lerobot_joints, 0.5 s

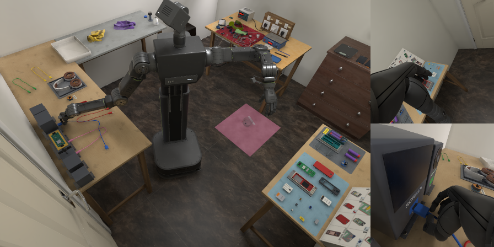R joints -7 28 84 60 -20 -52 86, 23 -794 27, 22 -39 -89, -87 -50 0, 1, tips 15 28 89, 17 47 91, 6 36 59, -8 33 53, -18 33 48. L joints -55 74 70 128 76 -72 25, 392 410 344, 0 0 -100, -100 0 0, 81, tips 13 10 103, 18 -89 104, 3 -90 105, -11 -90 102, -24 -88 86. Torso joints 819. Base. Camera 1083 -218 1213, -60 16 -79, 21 98 4
{"right_j1.pos": -7.1, "right_j2.pos": 27.7, "right_j3.pos": 83.6, "right_j4.pos": 60.0, "right_j5.pos": -20.3, "right_j6.pos": -52.0, "right_j7.pos": 85.9, "right_grip.pos": 2, "right_thumb_x.pos": 15.4, "right_thumb_y.pos": 28.0, "right_thumb_z.pos": 89.1, "right_index_x.pos": 17.0, "right_index_y.pos": 47.4, "right_index_z.pos": 90.9, "right_middle_x.pos": 5.6, "right_middle_y.pos": 36.2, "right_middle_z.pos": 59.5, "right_ring_x.pos": -8.0, "right_ring_y.pos": 33.5, "right_ring_z.pos": 53.5, "right_little_x.pos": -17.9, "right_little_y.pos": 33.1, "right_little_z.pos": 48.2, "left_j1.pos": -55.0, "left_j2.pos": 74.3, "left_j3.pos": 69.7, "left_j4.pos": 128.5, "left_j5.pos": 76.3, "left_j6.pos": -72.4, "left_j7.pos": 24.7, "left_grip.pos": 100, "left_thumb_x.pos": 12.6, "left_thumb_y.pos": 10.4, "left_thumb_z.pos": 103.3, "left_index_x.pos": 17.7, "left_index_y.pos": -89.0, "left_index_z.pos": 104.3, "left_middle_x.pos": 3.4, "left_middle_y.pos": -89.5, "left_middle_z.pos": 105.2, "left_ring_x.pos": -10.6, "left_ring_y.pos": -90.1, "left_ring_z.pos": 102.1, "left_little_x.pos": -23.7, "left_little_y.pos": -87.9, "left_little_z.pos": 85.7, "t1.pos": 819.5, "forward.pos": 0.0, "left.pos": 0.0, "turn_left.pos": 0.0}

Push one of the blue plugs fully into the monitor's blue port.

{"right_j1.pos": -7.1, "right_j2.pos": 27.9, "right_j3.pos": 83.5, "right_j4.pos": 59.8, "right_j5.pos": -20.3, "right_j6.pos": -51.9, "right_j7.pos": 85.9, "right_grip.pos": 0, "right_thumb_x.pos": 16.7, "right_thumb_y.pos": 42.9, "right_thumb_z.pos": 82.7, "right_index_x.pos": 19.1, "right_index_y.pos": 31.9, "right_index_z.pos": 83.0, "right_middle_x.pos": 5.6, "right_middle_y.pos": 36.2, "right_middle_z.pos": 54.7, "right_ring_x.pos": -8.0, "right_ring_y.pos": 33.6, "right_ring_z.pos": 50.1, "right_little_x.pos": -17.3, "right_little_y.pos": 33.2, "right_little_z.pos": 45.0, "left_j1.pos": -55.0, "left_j2.pos": 74.3, "left_j3.pos": 69.7, "left_j4.pos": 128.5, "left_j5.pos": 76.3, "left_j6.pos": -72.5, "left_j7.pos": 24.8, "left_grip.pos": 100, "left_thumb_x.pos": 12.6, "left_thumb_y.pos": 10.4, "left_thumb_z.pos": 103.3, "left_index_x.pos": 17.8, "left_index_y.pos": -89.0, "left_index_z.pos": 104.3, "left_middle_x.pos": 3.4, "left_middle_y.pos": -89.5, "left_middle_z.pos": 105.2, "left_ring_x.pos": -10.6, "left_ring_y.pos": -90.1, "left_ring_z.pos": 102.1, "left_little_x.pos": -23.7, "left_little_y.pos": -87.9, "left_little_z.pos": 85.7, "t1.pos": 819.5, "forward.pos": 0.0, "left.pos": 0.0, "turn_left.pos": 0.0}
